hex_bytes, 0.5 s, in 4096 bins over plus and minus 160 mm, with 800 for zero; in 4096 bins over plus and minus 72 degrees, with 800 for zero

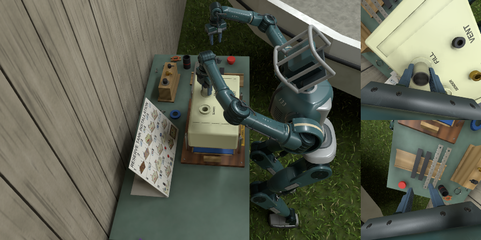R 103 1302 1614, 0 100 0, -92 0 -39, 39. L 34 1263 1199, -1 100 2, 54 2 -84, 38. Base. Camera 1593, -6 78 63, 100 8 0

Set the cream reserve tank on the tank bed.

800800800800800800A4B9555FE818800800800FFF800800800
